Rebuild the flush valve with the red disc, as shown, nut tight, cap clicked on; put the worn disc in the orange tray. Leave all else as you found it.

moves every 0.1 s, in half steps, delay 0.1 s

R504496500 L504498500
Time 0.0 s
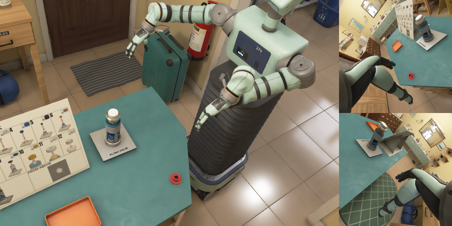C549 R498725523500600500423500436081t513490603i518589604m503590605e527718601 L568710421500600500577500564081t513510603i518411604m503410605e604726471

L500492500499500503500
L493472503494502507500
R502496499 L478442509489506515500e500486474
L461410520481510523500e500478457
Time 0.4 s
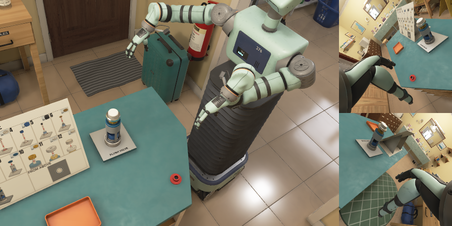C549 R498725523500600500423500436081t513490603i518589604m503590605e527718601 L565704422494600495578507562081t513510603i518411604m503410605e603724468

L449386535475514529500e502468445
L443372557472520533500e505456436
L442374581469526532500e512446426
L444394602472532526500e518436420
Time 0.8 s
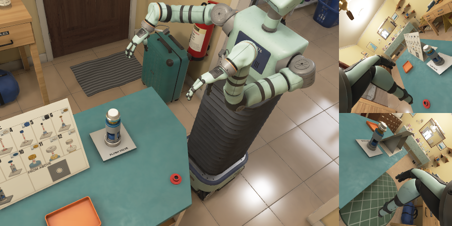C549 R498725523500600500423500436081t513490603i518589604m503590605e527718601 L551678434471593477581537546081t513510603i518411604m503410605e604714456

L450426612478534515500e525426417
L458470605486530501500e534420418
L466516582494524490500e542416423
L480550547503514481500e553416427
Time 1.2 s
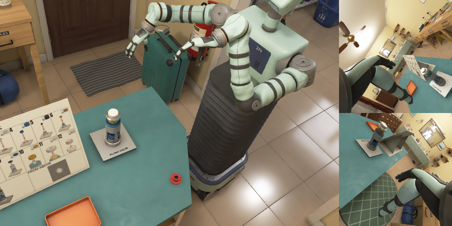C549 R498725523500600500423500436081t513490603i518589604m503590605e527718601 L540670456465589471588543523081t513510603i518411604m503410605e610696439

L495574509513500473500e560418435
L510582472520488470500e564424444
L524580445526476473500e567434452
L532570429530468477500e566444461
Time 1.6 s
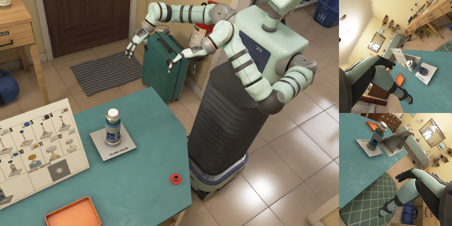C549 R498725523500600500423500436081t513490603i518589604m503590605e527718601 L541689452486597480591520535081t513510603i518411604m503410605e624680427

L538556427529466482500e558448473
L538542433525468486500e549462478
L533528448520474492500e536474488
L523516465513482495500e523482493
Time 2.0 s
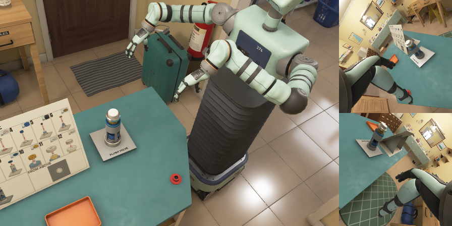C549 R498725523500600500423500436081t513490603i518589604m503590605e527719601 L549700439499600497581502558081t513510603i518411604m503410605e635671422

L510502483506492498500
L505496496
hold
hold
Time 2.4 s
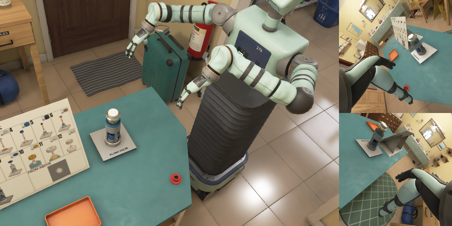C549 R498725523500600500423500436081t513490603i518589604m503590605e527718601 L550700437500600500579500561081t513510603i518411604m503410605e637669421

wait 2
L504496500
hold
L504496500
L504496500
L504496500
hold
B501502498
B505508492
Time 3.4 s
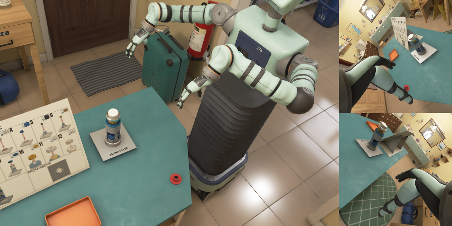C549 R498725523500600500423500436081t513490603i518589604m503590605e527718601 L550700437500600500579500561081t513510603i518411604m503410605e637669421

B510517482
B516526472
B521535463
B526542455
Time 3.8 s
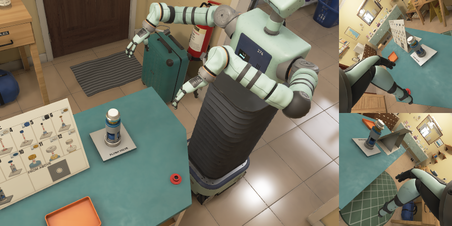C549 R499725523500600500418500442081t513490603i518589604m503590605e534718597 L544700432500600500584500554081t513510603i518411604m503410605e630669409

B530547449
B533551444
B534554441
L501498502500498500500 B535554441
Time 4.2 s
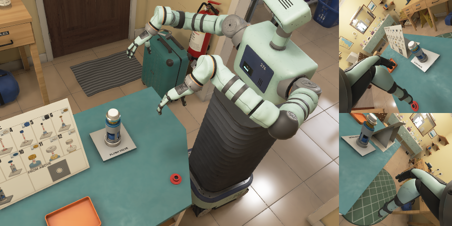C549 R501725520500600500410500457081t513490603i518589604m503590605e548718589 L530700424500600500592500539081t513510603i518411604m503410605e610669387

B535554441
B533551444
B530547448
L503496503 B526542455
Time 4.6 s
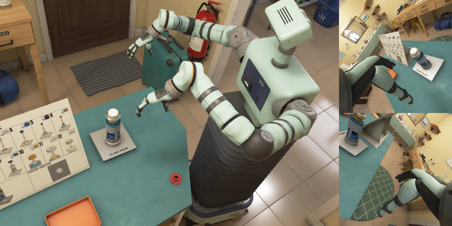C549 R502725518500600500404500473081t513490603i518589604m503590605e561718578 L514700417500600500597500523081t513510603i518411604m503410605e586669368

B522536462
B517527471
B511518481
B505509490
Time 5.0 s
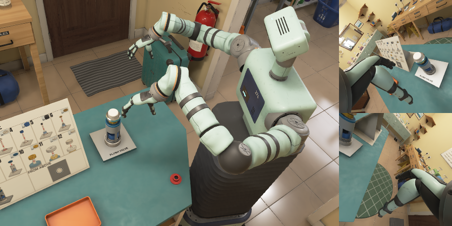C549 R502725516500600500402500482081t513490603i518589604m503590605e567718571 L505700415500600500599500514081t513510603i518411604m503410605e572669360

hold
hold
hold
hold
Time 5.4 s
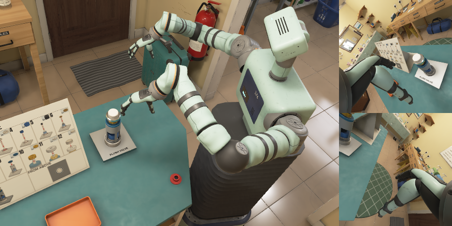C549 R503725518500600500401500483081t513490603i518589604m503590605e567718570 L505700417500600500599500514081t513510603i518411604m503410605e572669359

hold
hold
hold
hold
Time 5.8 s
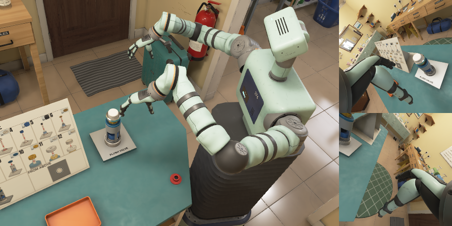C549 R502725517500600500401500483081t513490603i518589604m503590605e567718570 L504700416500600500599500514081t513510603i518411604m503410605e572669359

R501492491t500501500i500499500m500499500 L493504509t500499500i500501500m500501500
R497486475500498500500t500505501i500495501m500495500 L475516519t500494501i500506501m500507500
R489480457500496500500t500504501i500495501 L452532532t500489501i500512501m500512500
R486474448500494500500t500508501i500493501m500495500 L436542545t500485501i500514501m500512500
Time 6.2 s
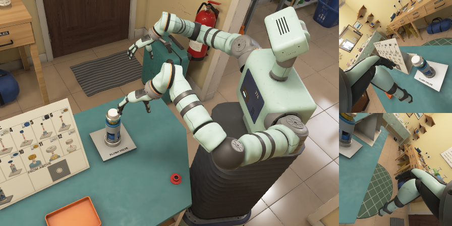C549 R501723512500600500402500482080t513493604i518585605m503586605e563716567 L499704421501600500599500514076t513505604i518417605m503416605e567672365

R490476454i500495500m500495500 L428546552t500487500i500512500m500512500
R496482469501498502500m500495500 L433546553t500497500i500501500m500501500
R501488487499498503500t500503500i500499500m500499500 L452534541t500492500i500505500m500504500
Rt500508501i500495501m500497500 L471520524t500498500i500502500m500504500
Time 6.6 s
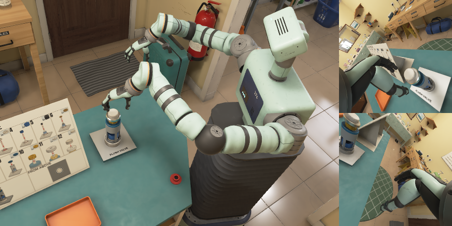C549 R499719505500600500402500479069t513499605i518580605m503581605e558713563 L484714431501600500599499514057t513495605i518426606m503424605e560679381

R506496498t500499500i500499500m500499500 L489506511t500493500i500504500m500503500
Rt500498500i500501500 Lt499500500i500501500
Rt500496499i500502499 L501498497t500501500m500501500
L501498497t500502500
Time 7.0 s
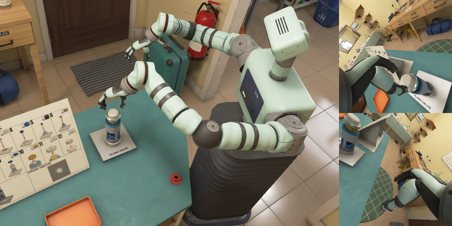C549 R499719505500600500402500479068t513499605i518579606m503580605e558714563 L482716433500600500599500514050t513491605i518429606m504428605e559680384

hold
Lm500501500
R504494499
R506494498
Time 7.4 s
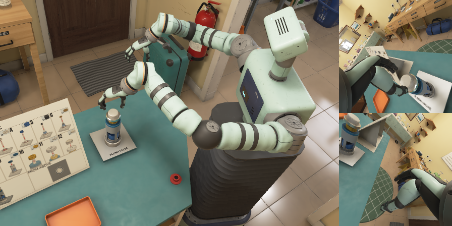C549 R499719505500600500402500479068t513499604i518579605m503580605e558714563 L482716433500600500599500514050t513492605i518429606m504429605e559680384

hold
hold
hold
L504506499
L503514497
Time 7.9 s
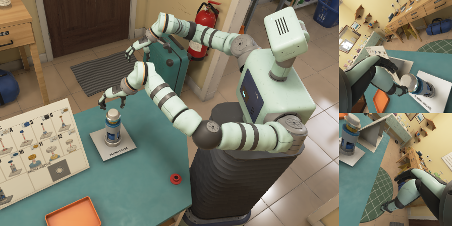C549 R499719505500600500402500479068t513499604i518579605m503580605e558713563 L482716433500600500599500514050t513492605i518429606m504429605e559680384

L503526497
L503536497t500498500i500502500m500503500
L503530497t500496500i500504500m500505500
L503520497i500504500m500505500
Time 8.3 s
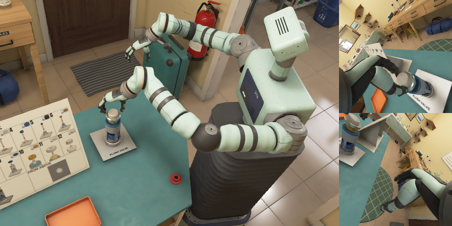C549 R499719505500600500402500479068t513499604i518579605m503580605e558713563 L482723433500600500599500514048t513491605i518430606m504430605e559684383

L504508499t500496500i500505500m500505500
Lt500496500i500505500m500505500
Lt500496500i500505500m500505500
Lt500496500i500506500m500505500
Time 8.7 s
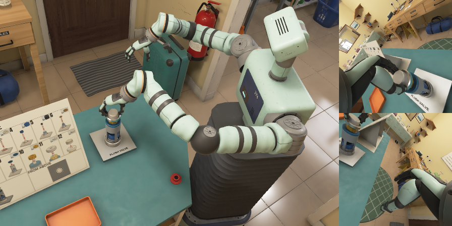C549 R499719505500600500402500479068t513499604i518579605m503580605e558713563 L482725433500600500599500514038t513487605i518436606m504437605e559685383

Lt500496500i500506500m500505500
Lt500501500i500504500m500501500
Lt501484496i500510497m500505498
Lt503468489i499520493m500510496
Lt505457480i499527488m500515494
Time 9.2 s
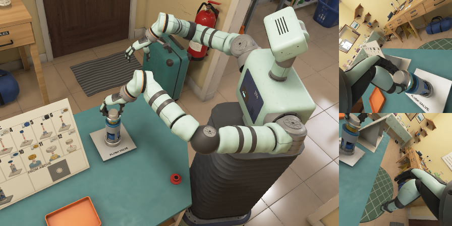C549 R499719505500600500402500479068t513499604i518579605m503580605e558713563 L482725433500600500599500514031t513484604i518440605m504440605e559685383

Lt504459481i499527489
Lt504459481i499528489m501515495
hold
Lt503459480m501512495
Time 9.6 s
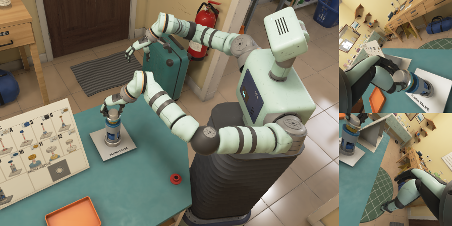C549 R499719505500600500402500479068t513499604i518579605m503580605e558713563 L482725432500600500599501514028t514482604i520441605m503443604e559685382

L503494501
R502496499
hold
L502490499
L502486499
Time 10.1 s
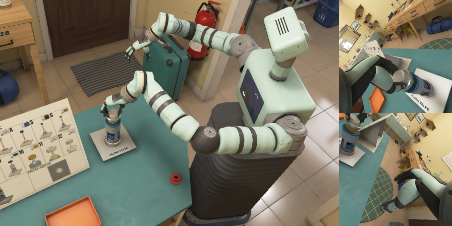C549 R499719505500600500402500479068t513499604i518579605m503580605e558713563 L482725432500600500599500514028t513482604i519441605m503442605e559685382

L503480501
L504480499t505463483i498527489m501513495
L504480499t505466486i498526490m501512496
L503480497
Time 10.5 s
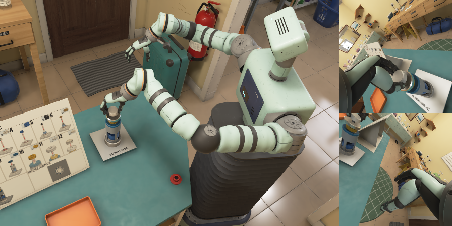C549 R499719505500600500402500479068t513499604i518579605m503580605e558713563 L482721433500600500599500514027t512481604i520441605m503442605e559683383

L503486497
hold
hold
R504496499
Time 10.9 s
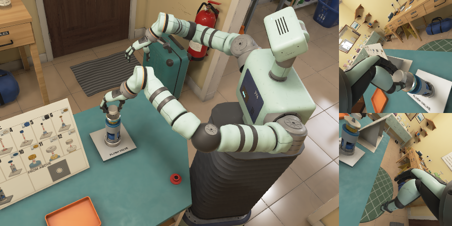C549 R499719505500600500402500479068t513499604i518579605m503580605e558713563 L482720432500600500599500514028t513481604i517440605m503442605e559683383

R503496497 L504494499t503473491i500520494m501509497
R500496483e486506482 L505486491t501490498i500507499m500503499
R495496465e477506468 L506480478t500501500i500499500m500499500
R488496438e464500452 L510490451500496500500
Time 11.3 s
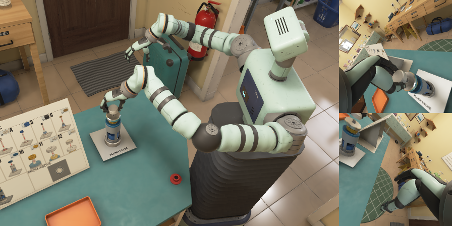C549 R498719502500600500402500479068t513499604i518579605m503580605e555714560 L482718431500600500599500514030t513483604i518439606m502441605e559682381

R483496414e454496434 L516506427500490500500
R482498400e454498422 L519528413500488500500t500496500i500503500m501501500
R480496396e457496414 L520542410500486500500t501490499i500507499m501503500
R481496398e462496410 L518556415500486500500t501483497i500511498m501505499
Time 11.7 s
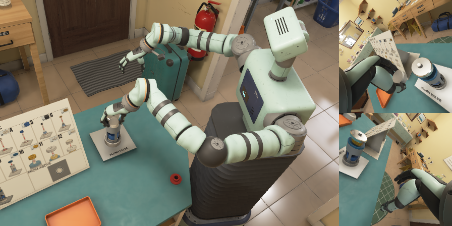C549 R493719481500600500402500479068t513499604i518579605m503580605e545712544 L485724413499600500597501522031t513483604i518439606m503440605e564684367

R480496400 L516564422500486500500t501481496i500512497m500506498
R480498400 L517570429499486498500m500506498
R480498400 L516574433501486497500t501486497i499511497m500505498
R479498399 L513578437500484500500t501489498i499508498m501504499
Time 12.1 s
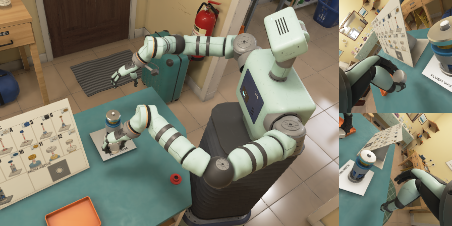C549 R488719459501600500402501479068t513499604i518579605m503580605e539709524 L488740396500600500595500533029t512482605i518439605m503441605e569692357

R479496399 L513580441500484500500
R481496402 L512584448500486500500
R484498412 L512586454500486500500e512540491
R487498434 L511582468498490501500
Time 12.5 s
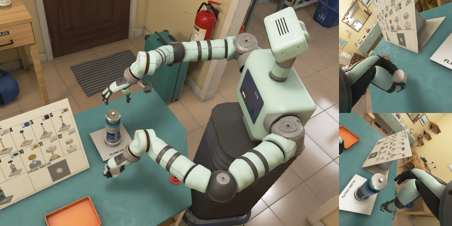C549 R483719437501600501402501479068t513499604i518579605m503580605e538704503 L490759384500600501590500543029t513482605i518439605m504441605e573701353

R493496460 L505570481498494501500t501492498i500506499m500503499
R498496484 L504550494t500497500i500502500m500501500
L503532503t500501500i500499500m500499500
L501514504t500501500i500498500m500498500
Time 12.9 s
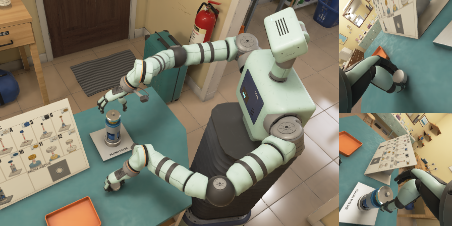C549 R482719431500600500402500479068t513499604i518579605m503580605e539702498 L491772381500600500589500546031t512484605i518439606m503440605e574708354

Lt500501500i500498500m500498500
Lt500502500i500497500m500497500
L503496501t500506500i500494500m500494500
L503484501t500510500i500490500m500491500
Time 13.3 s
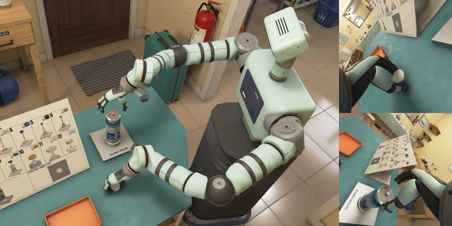C549 R482719431500600500402500479068t513499604i518579605m503580605e539702498 L491773381500600500589500546037t512485605i518435606m503437605e574708354

L503470501t500510500i500492500
L503464501t500505500i500497500
L501464504t500501500
L501476504t500499500
